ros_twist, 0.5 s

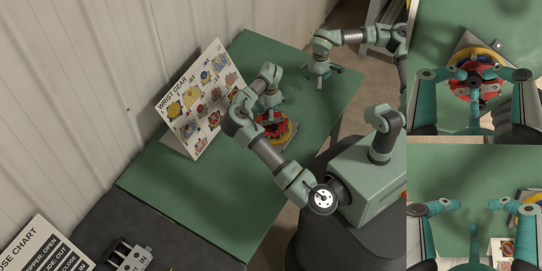R 500 -201 125, 0 0 -100, 14 99 0, 56, tips 0 -35 137, 31 18 137, -31 18 137. L 519 27 85, 0 0 -100, -7 -100 0, 29, tips 0 23 131, 19 -12 131, -20 -11 131. Base. Camera -390 770 1676, 51 -24 -82, -56 -82 -11

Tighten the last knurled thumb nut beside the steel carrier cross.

right_twist: {linear: {x: 0.000, y: 0.000, z: 0.000}, angular: {x: 0.00, y: 0.00, z: 0.00}}
right_gripper: {position: 0.055}
right_thumb: {thumb_x: 0.000, thumb_y: 0.000, thumb_z: 0.000}
right_index: {index_x: 0.000, index_y: 0.000, index_z: 0.000}
right_middle: {middle_x: 0.000, middle_y: 0.000, middle_z: 0.000}
left_twist: {linear: {x: 0.000, y: 0.000, z: 0.000}, angular: {x: 0.00, y: 0.01, z: 2.07}}
left_gripper: {position: 0.029}
left_thumb: {thumb_x: 0.000, thumb_y: 0.000, thumb_z: 0.000}
left_index: {index_x: 0.000, index_y: 0.000, index_z: 0.000}
left_middle: {middle_x: 0.000, middle_y: 0.000, middle_z: 0.000}
cmd_vel: {linear: {x: 0.000, y: 0.000}, angular: {z: 0.000}}
